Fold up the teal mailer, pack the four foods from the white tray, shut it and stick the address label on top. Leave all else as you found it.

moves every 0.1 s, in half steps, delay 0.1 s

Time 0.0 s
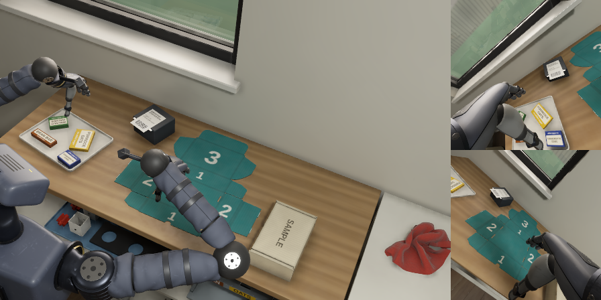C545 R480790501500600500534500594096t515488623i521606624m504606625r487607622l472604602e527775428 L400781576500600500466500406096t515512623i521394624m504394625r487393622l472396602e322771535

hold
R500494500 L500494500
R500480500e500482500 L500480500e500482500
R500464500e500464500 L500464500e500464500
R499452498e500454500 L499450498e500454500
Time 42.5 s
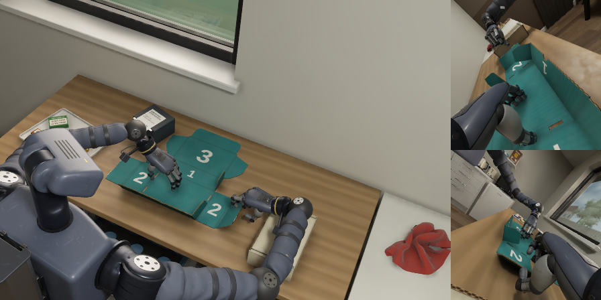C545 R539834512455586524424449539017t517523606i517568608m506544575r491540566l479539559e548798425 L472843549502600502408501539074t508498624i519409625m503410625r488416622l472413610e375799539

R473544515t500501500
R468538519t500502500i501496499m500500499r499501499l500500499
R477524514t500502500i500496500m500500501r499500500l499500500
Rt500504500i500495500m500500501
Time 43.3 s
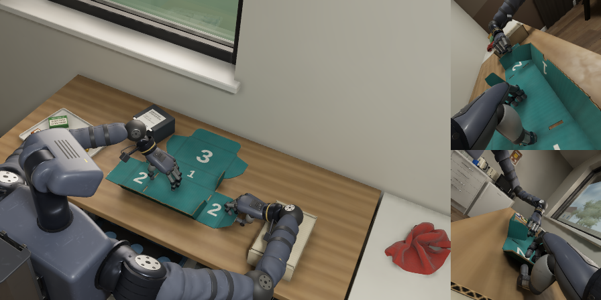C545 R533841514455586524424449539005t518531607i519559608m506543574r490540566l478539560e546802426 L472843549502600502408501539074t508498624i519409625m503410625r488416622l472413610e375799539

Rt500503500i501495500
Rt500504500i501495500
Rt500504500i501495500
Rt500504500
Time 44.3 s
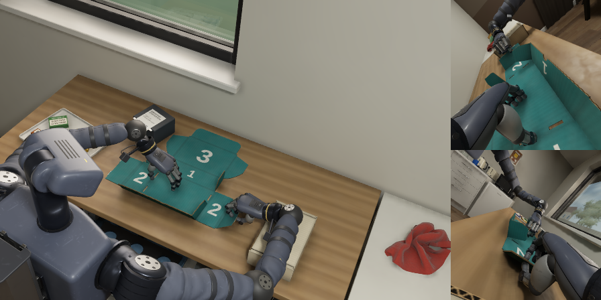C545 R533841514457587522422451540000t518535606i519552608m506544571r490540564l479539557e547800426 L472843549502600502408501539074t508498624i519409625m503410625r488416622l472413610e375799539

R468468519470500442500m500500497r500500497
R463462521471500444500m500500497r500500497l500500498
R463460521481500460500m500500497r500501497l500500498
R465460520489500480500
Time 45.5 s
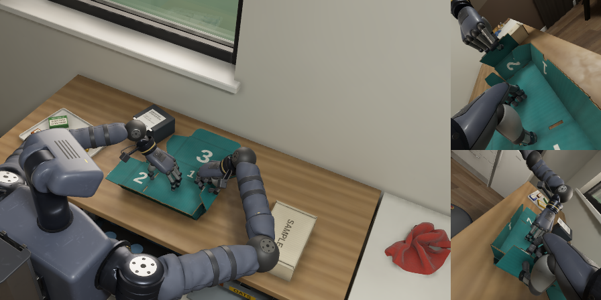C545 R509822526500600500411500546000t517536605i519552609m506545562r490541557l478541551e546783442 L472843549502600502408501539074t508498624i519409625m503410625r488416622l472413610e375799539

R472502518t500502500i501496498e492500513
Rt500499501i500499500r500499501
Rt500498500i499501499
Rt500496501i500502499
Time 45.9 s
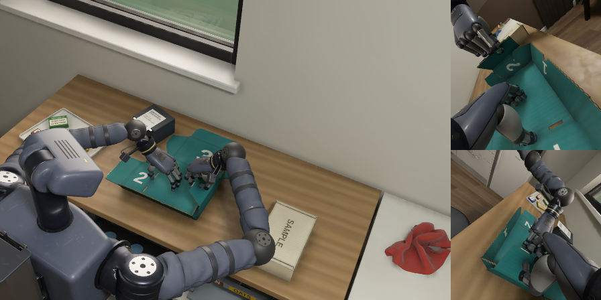C545 R504821528500600500411500545000t517535605i519553611m506545562r490541557l478541551e545783445 L472843549502600502408501540074t508498624i519409625m503410625r488416622l472413610e375799539

Rt500495501i500503499
Rt500490501i499513498m500499505r500500502l500500503
Rt499490500i498511498m500498507r500501504l500499503
Rt500491500i499507499m500499508r500500505l501497504
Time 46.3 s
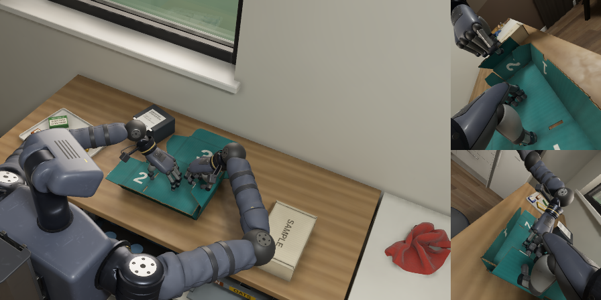C545 R504821528500600500411500545012t517526606i519562609m506544565r490541558l478541553e545783445 L472843549502600502408501539074t508498624i519409625m503410625r488416622l472413610e375799539

Ri499501500m500500506r500499503l501498504
Rm500500504r500500502l501499504
Rt500501500m500500503r500500502
hold
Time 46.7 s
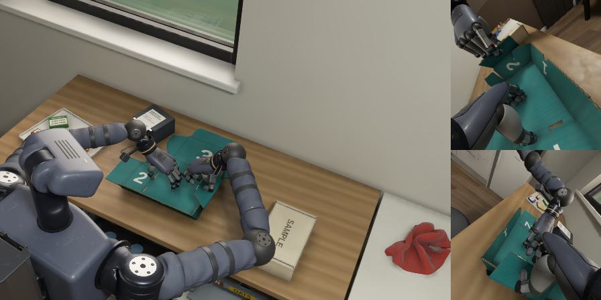C545 R504821528500600500411500545019t517520606i518566608m506543573r490541563l479539558e545783444 L472843549502600502408501539074t508498624i519409625m503410625r488416622l472413610e375799539

Rt500503500r499500502l500500501
Rt500503500l500500501
Rr500500502
Rt500502500r500499501
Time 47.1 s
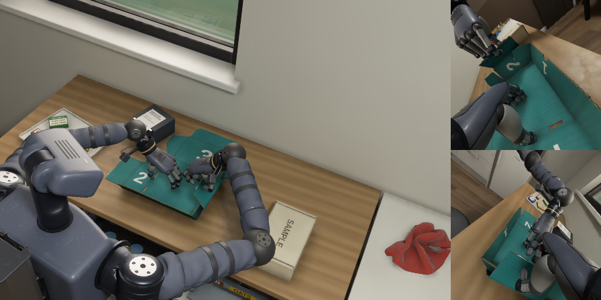C545 R504821528500600500411500545016t517523606i518566608m506543574r490541565l479539559e545783444 L472843549502600502408501539074t508498624i519409625m503410625r488416622l472413610e375799539

hold
Rt500502500
hold
hold
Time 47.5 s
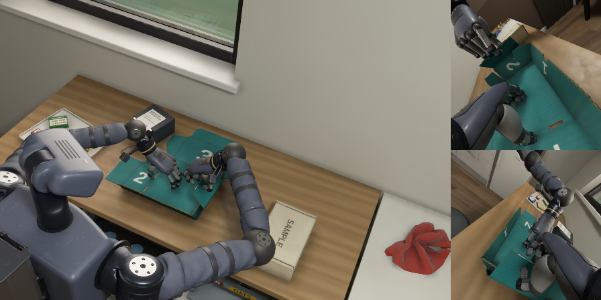C545 R504821528500600500411500545015t517525607i518566608m506543574r490540566l479539559e545783444 L472843549502600502408501540074t508498624i519409625m503410625r488416622l472413610e375799539

hold
R504498501t500497500i500502499
R517478494502500506500t500496501
R534456487506500513500t499493501i499505500
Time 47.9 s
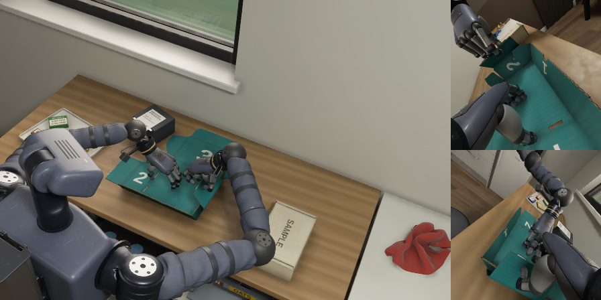C545 R505819527499600501411498545017t517522607i518567607m506543574r490540566l479539559e546782443 L472843549502600501408501540074t508498624i520409625m503410625r488416622l472413610e375799539

R553460476510500518500t498493500
R565478472511500522500t499494499i499506500
R570494471510500524500t500499499
R567500474510500524500t501503500
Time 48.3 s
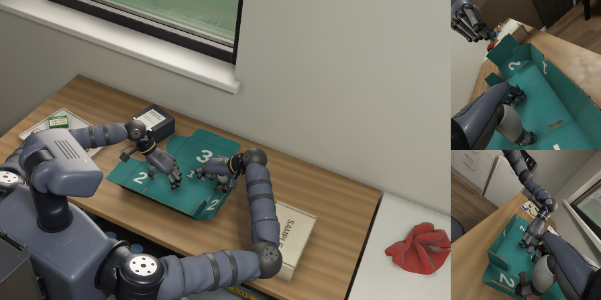C545 R517813521484598509412481545027t516516607i516573608m506543574r490540566l479539559e550785433 L472843549502600502408501539074t508498624i520409625m503410625r488416622l472413610e375799539

R544502486508500516500
hold
R501502504
hold
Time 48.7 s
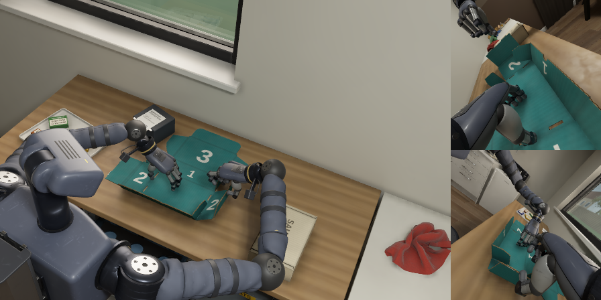C545 R522813519477596513414474544025t516519607i516574607m506543574r490540566l479539559e551787429 L472843549502600502408501539074t508498624i520409625m503410625r488416622l472413610e375799539

L493534498
L500520506499496509500
L509502516499492509500
L518480528500492506500e525476511
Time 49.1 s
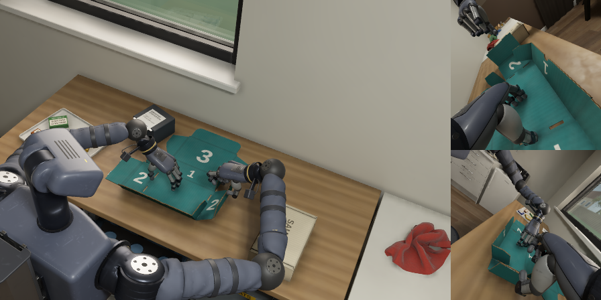C545 R522813519477597512414474544025t516519607i516574607m506543574r490540566l479539559e551787429 L473843550500600500407500538072t514497625i521410625m504410625r488416622l472413610e377799540

Re502492499 L516458535501492504500t501500500i500499500m500499501r500492500l500493498
L496438539499496498500t500503500i500497500m500499500l501495499
L470436544497500492500m500499500l501496499
L447438555496504487500l500498499
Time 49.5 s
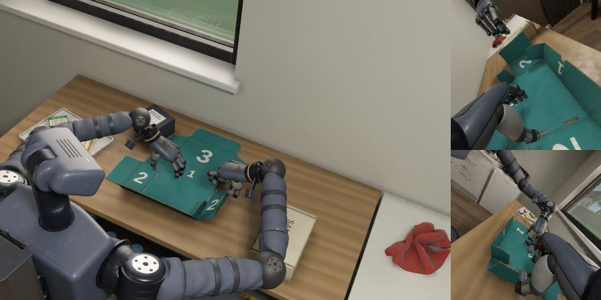C545 R522813519477596512414474544025t516519607i516574607m506543574r490540566l479539559e551785429 L473832559501600500406501535074t515498625i521409626m504409625r488408622l473408608e378793542

L433442560493506485500
L431452554493506485500
L442462542496504487500
L466480524l500501500
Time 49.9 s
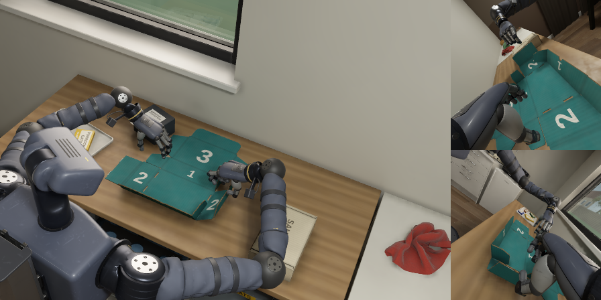C545 R522813520477597512414474544025t516519607i516574607m506543574r490540566l479539559e551786429 L460822570512599495409513538075t515499625i521409626m504408625r488408622l472406607e369790542

L488494508499502498500
Ll500500501
Ll500499500
L501500497
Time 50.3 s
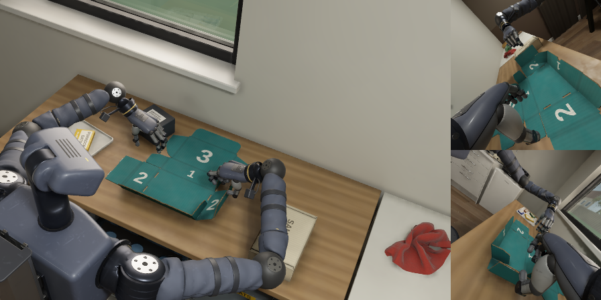C545 R522813520477596512414474544025t516519607i516574607m506543574r490540566l479539559e551786429 L458821571513599495409514539075t515499625i521409626m504408625r488408622l472406607e368790542

Ll500501500
Rt500500501i500501502m500500501 Ll500500501
Rt501496508i500508511m499501512 Ll500501500
Rt503486515i501519517m498514535 Ll501500500
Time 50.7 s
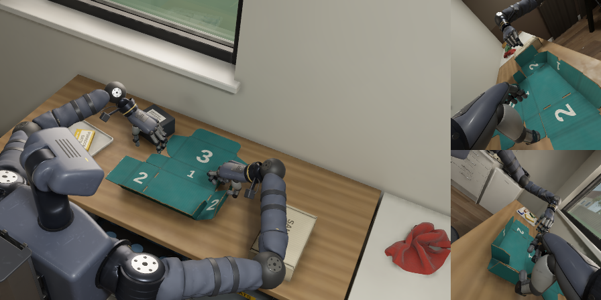C545 R522813519477597512414474544027t517518610i516577612m506543578r490540566l479539559e551786429 L458821571513599495409514539075t515499625i521409626m504408625r488408622l472407608e368790542

Rt499475515i505526513m499537546 Ll500499500
Rt499475507i506517505m501557534
Rt498484500i506506500m502546514
Rt498493498i503503499m501527501
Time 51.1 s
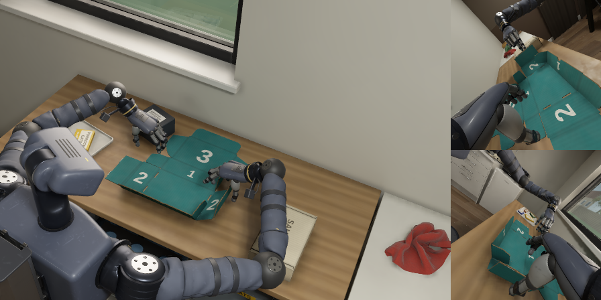C545 R522813519477597512414474544093t517490624i522600626m506597626r490540566l479539559e551786429 L458821571513599495409514539075t515499625i521409626m504408625r488408622l472406607e368790542

hold
Rt499499500i501506498
Rm500501500
hold
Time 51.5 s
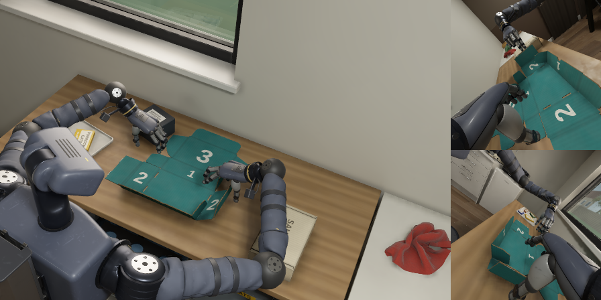C545 R522813519477597512414474544096t515487623i523603625m506606625r490540566l479539559e551786429 L458821571513599495409514539075t515499625i521409626m504408625r488408622l472406607e368790542

hold
Lt500501500i499498500m500504499r500501500
Lt500505500i498493500m500519492r500514498l501506502
Lt500510499i496489499m501541474r501540483l504531501
Lt500511498i495489498m502540459r502548458l507552482
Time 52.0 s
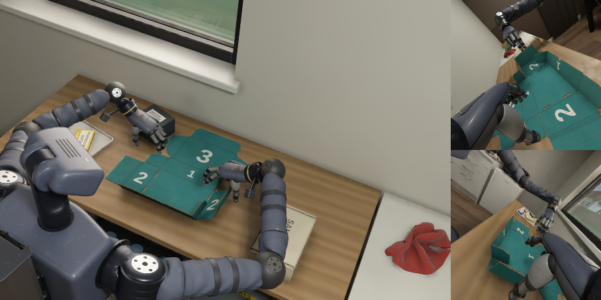C545 R522813519477597512414474544096t515488623i524603625m506606625r490540566l479539559e551786429 L458821571513599495409514539074t515502625i519403626m504423620r488418620l473411609e368790542

Lm502524460r502532452l506545458
Lt500504499m501507477r501509468l502519457
Lr501501486l499501473
Lm500500498l500499492
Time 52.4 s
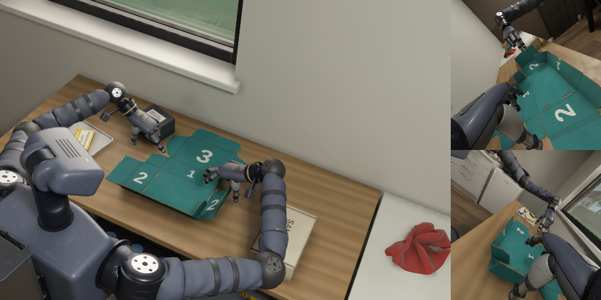C545 R522813519477597512414474544096t515488623i524603625m506606625r490540566l479539559e551786429 L458821571513599495409514539071t515512623i515394624m506456576r490459570l479462567e368790542

Lm500500499r500500498l501500498
Lr500500498l501500497
Lr500500499l500500498
Ll500500498
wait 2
R492500507496502495500t500502501i500501500m500498501 L501504502t500498501i500503501
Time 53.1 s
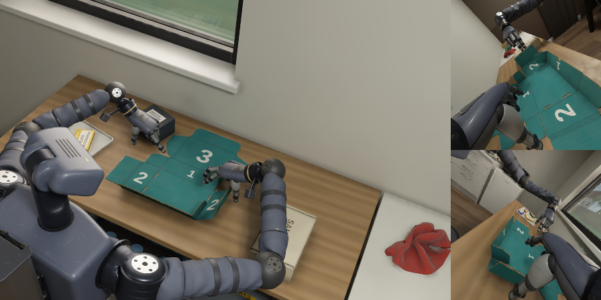C545 R522813519477597512414474544096t515488623i524603625m506606625r490540566l479539559e551786429 L458821571513599495409514539072t515512623i515394624m506456575r490460566l479461560e368790542

R484500516494504487500t500507502i500498501m500496501r500500499l500500499 L499508504t500495501i500504501
R476500523492506484500t500505501i500497500m500495500r500500501l500501500 L500514506t500495501i500504501
R471500526490508482500t500505500i500496500 L501516508t500489502i500506502m500500499r500500499
R464502531490510482500t500503500i500499499m500496500r500500501l500500501 L501516510t501479502i500517504m500500497r500500497l500499498
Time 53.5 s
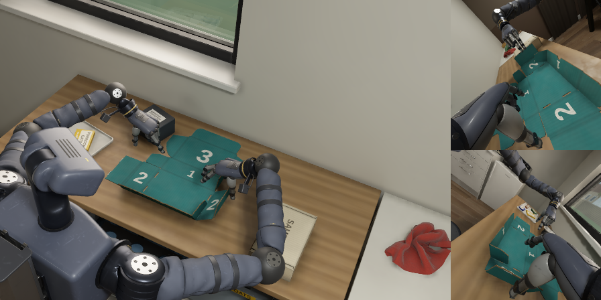C545 R519813523486599508414484548091t515494625i523598627m506602625r490540566l478539559e550783434 L458823572513599495409514539064t515507624i515399625m506456575r490460566l479461560e369791542

R460502532491512484500t500504500i500498499m500495500 L501516510t500496500i500505500m500501500r499500500l501500500
R456504531491512484500t500504500i501499498m500495500 L501520510i500498499m500500501r500500501l500500501
R454504532493512485500t500505500m500495500 L501520510t500504499i500495498
R452506528495512491500i500511497m500495500e485486532 L502522512i500501499
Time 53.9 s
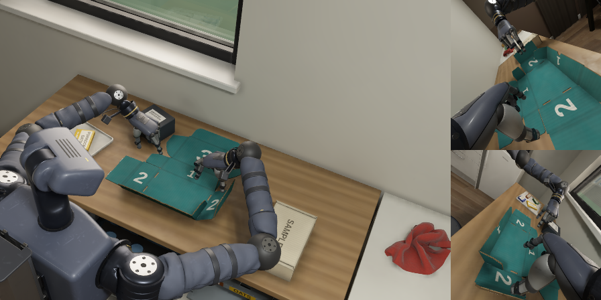C545 R510814529498600501417498556080t515499624i523593627m506596625r490540567l478539560e547780443 L459827574513599495409514539053t515499625i515405626m506457574r490460566l479461560e371792542

R452512526496512495500t500505501i500505500r500500499l501500499 L502522512t500497499
R444532529499514498500t500501500i500497500l501500500 L502522512t500497497i500503499
R436554529500516500500i500495500 L502522512t500496495i500504497
R443576525500514500500i500498499 L502522512t500496494i500506494
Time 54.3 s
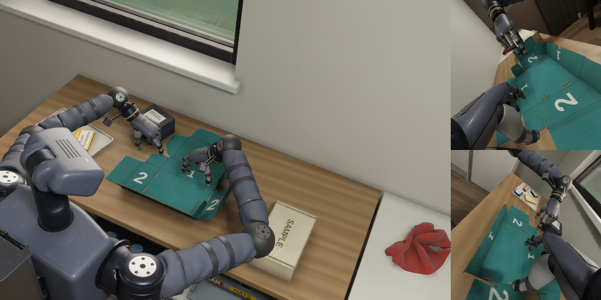C545 R499819536502600499423502564076t515503625i524596626m506592625r490540566l479539560e543781450 L459831577513599495409514539048t515495623i515409625m506456574r490460566l478461560e373794541

R458586518502510499500i500498500 L501520510t500493500i500507500m500500499l501500499
R480592509t500501500i500501500m500499500e487538504 L501518510t501482498i501519496m500500497r500500497l501500497
R494584502t500508501i500497501m500496500r500501499l500500499 L503516509t500498494i500503492m500501500r499500500l501500500
R502568499t500499500i500498500m501500500r500501500l500500499 L503516508t500505494i500497492m500500501r500500501l500500501
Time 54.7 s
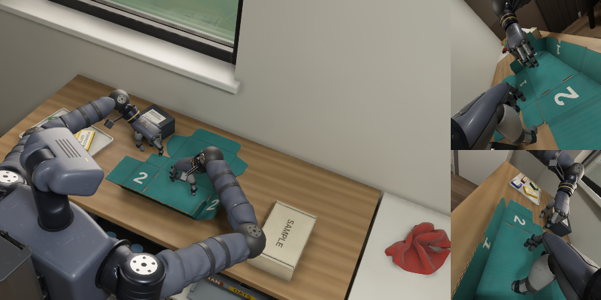C545 R492837539502600499427502568075t515503625i524595626m506591625r490540566l479539560e539789452 L459836579513599495409514539026t516482620i516425620m506456573r490460564l479461558e376795541

R500552500t500503500i500499500m500499500 L501514508t499506493i499494493
R500536500t500496499i500499499m500502500r500500501l500500501 L500510506t500499493i500501493
R501540497497500499500m500504500 L500508506t501495493i501503494
R501540497m500505501 L502510506t500495498i500503500
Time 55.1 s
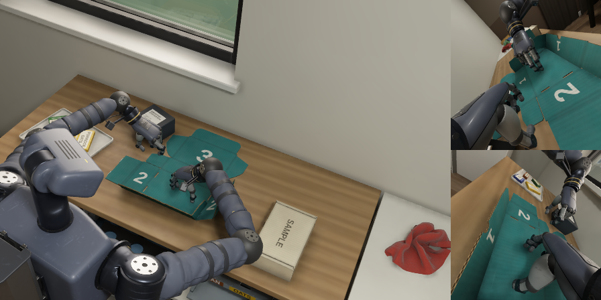C545 R492843539501600501427500568071t514504624i524591625m506588625r490541566l479539559e538792451 L460838580513599495409514539033t516486610i516421609m506456574r490460566l479461560e377796541

Rt501498500m500506501 Lt500488497i501510498m500500497r500500497l500500498
R504540494m500507501 L504504505t500498500i500502499m500501500r499500500l501500500
Ri500502500m500508501 Lt501492497i501508496m500500498r500500498l500500499
Rm500509501 Lt500505499i499495500m500500502r500500502l500500501
